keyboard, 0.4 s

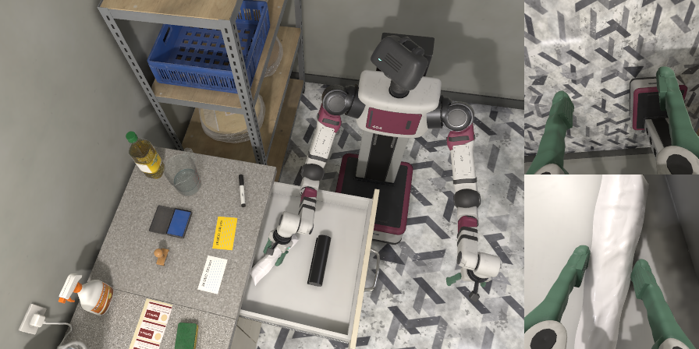R -152 1692 508, -35 88 -31, -66 0 75, 52. L 534 1669 383, -4 100 -2, -100 -4 5, 100. Camera 1742, -10 89 45, 99 11 0

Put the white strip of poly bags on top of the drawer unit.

R> d4 r23 s3 q16 x10
